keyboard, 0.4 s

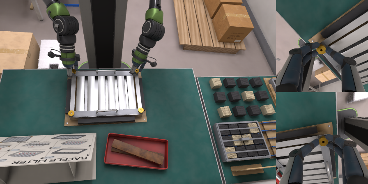R -200 815 503, 0 100 0, -2 0 100, 15, tips 0 -15 145, 12 17 146, -12 17 146. L 107 814 536, 0 100 0, -57 0 -82, 15, tips 0 17 145, 12 -15 147, -12 -15 147. Base. Camera 877, 12 88 45, 99 -14 0

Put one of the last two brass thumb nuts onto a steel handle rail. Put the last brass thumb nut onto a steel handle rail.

R> f2 x15 L> f2 x15
